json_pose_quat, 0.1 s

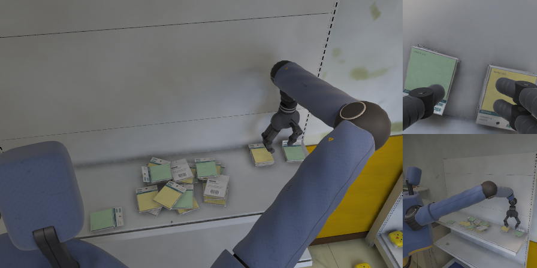R 934 -265 85, 1 0 -100, -61 79 -1, 63, tips 0 -43 176, 15 42 178, -15 42 178. Base. Camera -138 -337 1082, 69 27 -67, 35 -94 -1
{"arm": {"position": [0.934, -0.265, 0.085], "rotation": [0.003, -0.322, 0.947, -0.003], "gripper": 0.063, "thumb": [0.000, -0.043, 0.176], "index": [0.015, 0.042, 0.178], "middle": [-0.015, 0.042, 0.178]}, "base": [0.000, 0.000, 0.000]}

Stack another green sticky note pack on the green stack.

{"arm": {"position": [0.902, -0.218, 0.088], "rotation": [0.000, -0.406, 0.914, 0.000], "thumb": [0.000, -0.044, 0.176]}}
